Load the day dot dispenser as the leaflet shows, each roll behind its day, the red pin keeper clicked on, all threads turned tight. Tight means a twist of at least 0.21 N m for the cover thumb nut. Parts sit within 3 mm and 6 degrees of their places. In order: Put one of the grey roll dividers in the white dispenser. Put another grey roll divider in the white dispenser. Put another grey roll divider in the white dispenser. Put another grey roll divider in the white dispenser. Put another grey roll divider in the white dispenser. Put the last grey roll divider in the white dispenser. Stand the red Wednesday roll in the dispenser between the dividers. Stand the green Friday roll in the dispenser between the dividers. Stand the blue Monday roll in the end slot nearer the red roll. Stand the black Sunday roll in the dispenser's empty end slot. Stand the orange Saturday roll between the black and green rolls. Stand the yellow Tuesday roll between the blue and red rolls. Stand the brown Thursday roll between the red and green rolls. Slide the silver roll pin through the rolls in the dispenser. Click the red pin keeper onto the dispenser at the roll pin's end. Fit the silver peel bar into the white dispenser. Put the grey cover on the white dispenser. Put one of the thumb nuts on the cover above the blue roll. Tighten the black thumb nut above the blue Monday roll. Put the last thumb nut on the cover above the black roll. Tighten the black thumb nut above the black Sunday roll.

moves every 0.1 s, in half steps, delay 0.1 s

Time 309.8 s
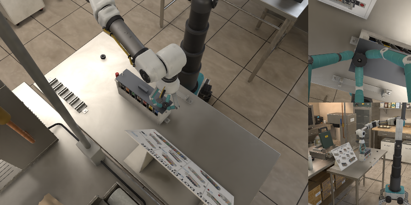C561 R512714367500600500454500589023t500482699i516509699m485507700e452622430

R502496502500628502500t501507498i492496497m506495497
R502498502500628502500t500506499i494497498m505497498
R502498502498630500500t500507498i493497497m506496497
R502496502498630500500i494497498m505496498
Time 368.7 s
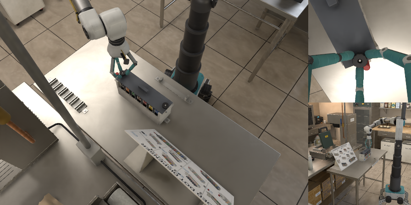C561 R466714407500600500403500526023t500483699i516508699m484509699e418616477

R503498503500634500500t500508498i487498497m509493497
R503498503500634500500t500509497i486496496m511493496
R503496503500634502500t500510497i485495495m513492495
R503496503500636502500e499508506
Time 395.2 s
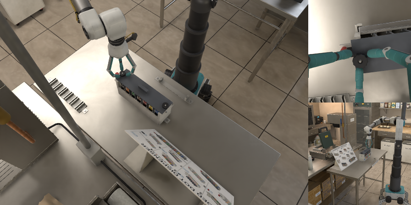C561 R466714407500600500520500402026t500482699i517510699m483509700e418612476

Rt500499500i499499499m503499499
Rt500504497i491495495m511494495
Rt500511494i483490491m520489491
Rt500513495i482490492
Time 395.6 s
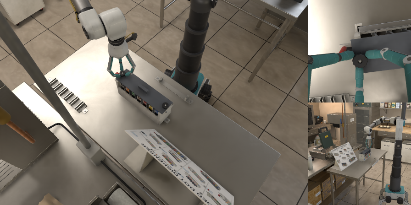C561 R466714407500600500520500402023t500483698i516509699m484509699e418612476

Rt500510497i485492495m517491494
Rt500509497
Rm516490493
R502498502500524500500
R502498502500568500500
R502498502500606500500
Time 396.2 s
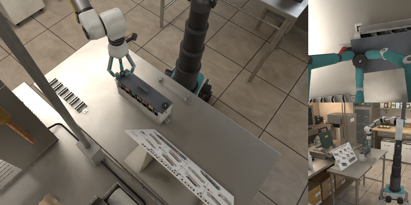C561 R466714407500600500512500401022t500483698i516508699m485509699e418612476

R504496501500628500500
R504496501500632500500i483494494m515490494
R504496501500634500500e499508506
R502496502500634500500t500510497i481494493m516489493
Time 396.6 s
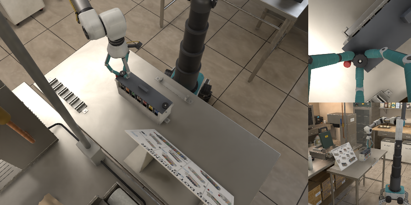C561 R466714407500600500441500419022t500483698i516508699m485509699e418614477

R502496502500636502500t500509497i482494494m515490494
R502498502500636502500
R502498502500634500500i483495494e499508506
R502496502500634500500t500511497i480494493m517489493
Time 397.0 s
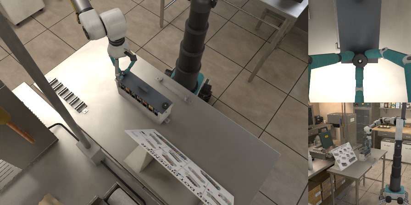C561 R466715407500600500401500487022t500483698i516508699m485508699e418616477

R502496502498634500500t500509497i483495494m515490494
R503496503500636500500t500511497i481495494m516490494
R503496503500636500500t500510497i483495494m515491494e498506509
R503496503500634500500t500511497i482495494m517490494
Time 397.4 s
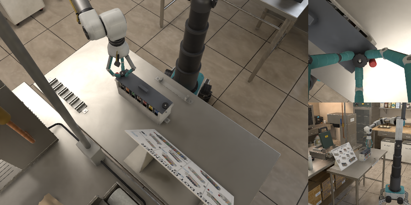C561 R466714407500600500423500564022t500483698i516508699m485508699e418618478

R503496503500634502500t500513496i479493493m519489493
R503496503500634502500t500515495i477492491m521488491
R503496503500634500500t500516494i476492490m523487490
R503496503500634500500e499506506
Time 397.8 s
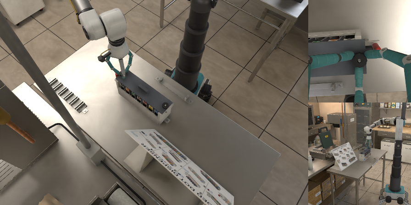C561 R466715407500600500493500600022t500483698i515507698m484507699e418620478

R503496503500636500500
R503496503500612500500
R503496503500568500500
hold
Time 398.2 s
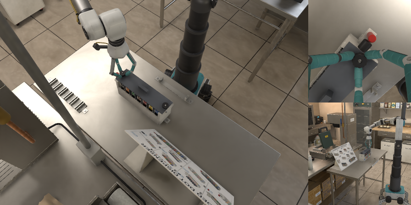C561 R466715407500600500562500578022t500483698i515508698m484507699e418621479

Ri478491491m525489490
hold
hold
R503496503500516502500
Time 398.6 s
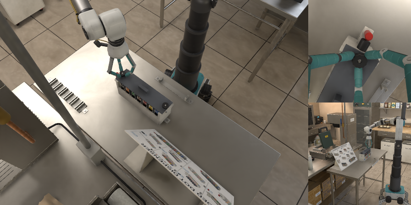C561 R466715407500600500568500574022t500483698i515508698m484507699e418621479

R503496503500530502500
R505496503500530500500
R503496503500516500500
hold
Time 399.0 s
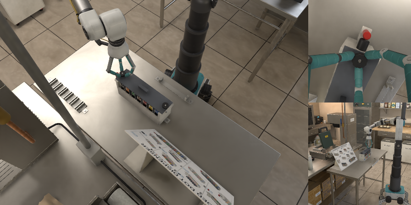C561 R466715407500600500577500563021t500483698i515508698m484507699e418621479

hold
R503496503500516500500
R503496503500530500500t500515495m525490490
R503496503500530500500
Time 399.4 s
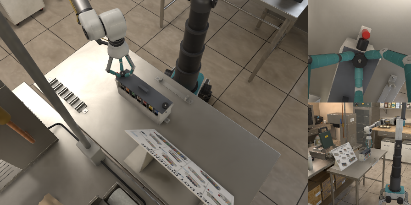C561 R466715407500600500581500558021t500483697i515508698m484507699e418622479

hold
hold
hold
hold
